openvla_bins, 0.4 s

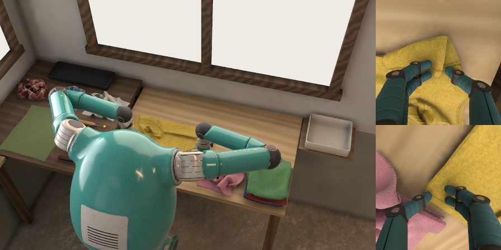R 68 173 2017, 1 64 77, -47 -68 57, 22, tips 0 -20 146, 12 19 147, -12 19 147. L -255 112 2077, 8 67 74, -95 -17 27, 23, tips 0 21 146, 12 -19 146, -12 -19 147. Base. Camera 2407, -2 -66 -75

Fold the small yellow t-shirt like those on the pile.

127 127 128 128 128 128 21 128 134 125 128 123 126 128 123 126 128 128 128 128 128 128 23 128 121 125 128 133 126 128 133 126 128 128 128
